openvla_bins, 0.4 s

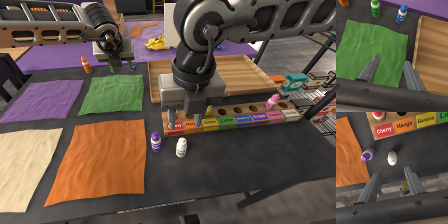R 40 23 337, 0 67 74, 99 -10 10, 50. L -172 -176 536, -9 13 99, 99 -10 10, 51. Base. Head -8 48. Camera 428, 0 -67 -74

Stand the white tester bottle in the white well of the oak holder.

128 132 133 128 128 128 117 128 128 128 128 128 128 117 128 128 128 128 128
